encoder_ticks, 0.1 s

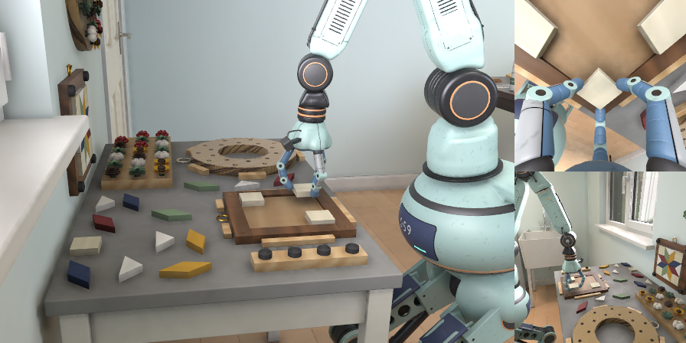R joints 15 6 142 6 21 62, 264 -82 45, 2 -2 -100, 13 -99 2, 55, tips 0 -36 146, 31 17 146, -31 18 146. Torso joints 167. Base. Camera 667 945 443, -26 -91 -32, -96 27 1
2221,2112,3660,2117,2282,2752,55,0,-36,146,31,17,146,-31,18,146,167,0,0,2048

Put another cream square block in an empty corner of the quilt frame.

2223,2123,3662,2136,2264,2726,41,0,-33,145,26,15,145,-25,15,145,167,0,0,2048
